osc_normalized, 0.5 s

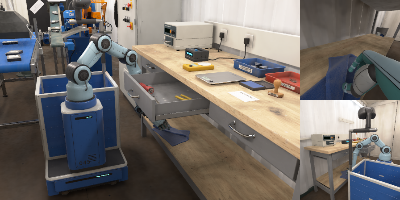R 129 648 299, -14 51 -85, 89 44 12, 23, tips 18 27 148, 18 85 149, 8 51 88, -11 48 78, -25 47 71. Camera 1983 -120 1301, -88 30 -36, 32 95 0

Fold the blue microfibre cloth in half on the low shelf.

[0.026, 0.288, -0.021, -0.310, -0.091, 0.312, 0.60, 0.000, 0.000, 0.000, 0.000, 0.000, 0.000, 0.000, 0.000, 0.000, 0.000, 0.000, 0.000, 0.000, 0.000, 0.000]
